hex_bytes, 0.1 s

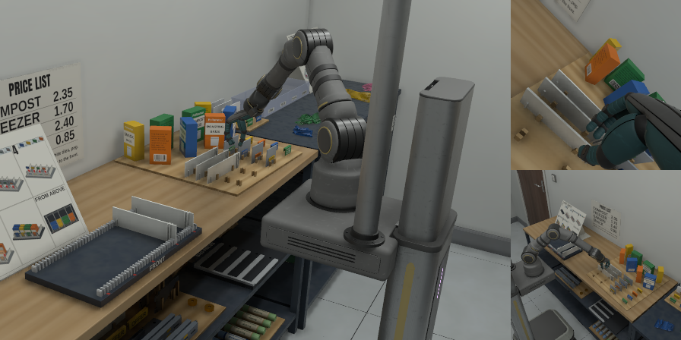R -23 637 1862, 3 100 -4, -86 4 50, 19, tips 11 23 104, 18 54 105, 3 54 105. Base. Camera 757, 2 36 93, 100 -6 0

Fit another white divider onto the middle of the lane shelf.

7C37E183B7E97C67F3C5C800800800800800800800800800800800800
